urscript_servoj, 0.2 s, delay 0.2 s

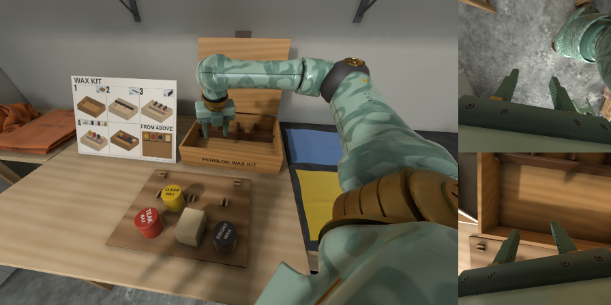R joints 126 63 -106 107 118 -105 109, 550 -364 132, 22 -13 -97, -56 -83 -1, 56. L joints 156 58 -111 128 163 -115 34, 378 240 238, -1 0 -100, -94 -34 1, 54. Torso joints 196. Base. Head -46 40. Camera 191 -61 438, 53 -55 -64, -72 -70 0
servoj([2.2041, 1.1053, -1.8437, 1.8614, 2.0674, -1.8239, 1.9045]) # right
rq_move(126) # right
servoj([2.7261, 1.0082, -1.9334, 2.2309, 2.8420, -1.9999, 0.5963]) # left
rq_move(129) # left
set_torso([0.196])
set_base([0.000, 0.000, 0.0000])
set_head([-0.8018, 0.6988])

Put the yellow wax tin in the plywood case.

servoj([2.1943, 1.0211, -1.8182, 2.0537, 2.0180, -1.8027, 2.0204]) # right
rq_move(102) # right
servoj([2.7175, 1.0090, -1.9344, 2.2320, 2.8325, -1.9945, 0.5930]) # left
set_torso([0.198])
set_base([0.000, 0.000, -0.0001])
set_head([-0.8029, 0.7018])
